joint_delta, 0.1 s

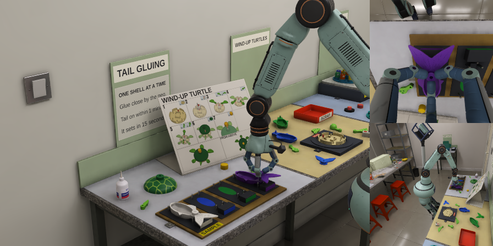R joints -6 28 124 -4 23 -33, 373 35 55, -3 -2 -100, 74 67 -3, 15, tips 0 -16 132, 14 8 132, -13 7 132. Torso joints 285. Base. Camera -163 1538 823, 45 -82 -34, -88 -47 -3

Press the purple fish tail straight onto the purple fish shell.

R500507499499494501485t500507496i490494493m509495494 B500500500
